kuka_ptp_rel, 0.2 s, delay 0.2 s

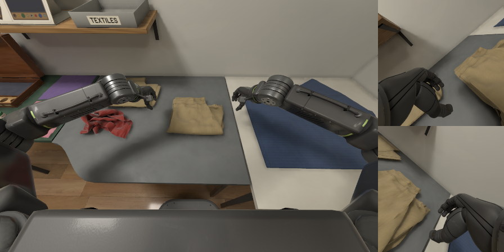R joints 67 62 -70 119 48 -64 59, 533 -210 133, 10 11 -99, 99 8 11, 40, tips 13 13 105, 17 66 105, 4 65 105, -11 66 102, -23 68 92. L joints 72 56 -76 119 47 -66 63, 537 164 133, 9 -12 -99, -99 10 -11, 41, tips 13 -13 104, 17 -66 106, 3 -66 105, -10 -66 102, -24 -68 91. Torso joints 614. Base. Head 0 54. Camera 126 0 534, 58 0 -81, 0 -100 0

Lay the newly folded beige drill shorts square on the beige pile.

R: PTP_REL {A1 -0.05, A2 0.16, A3 0.03, A4 0.05, A5 0.03, A6 0.12, A7 -0.07}
R: GRIP(40.3)
L: PTP_REL {A1 0.04, A2 0.05, A3 0.03, A4 0.17, A5 0.01, A6 -0.10, A7 0.07}
L: GRIP(40.6)
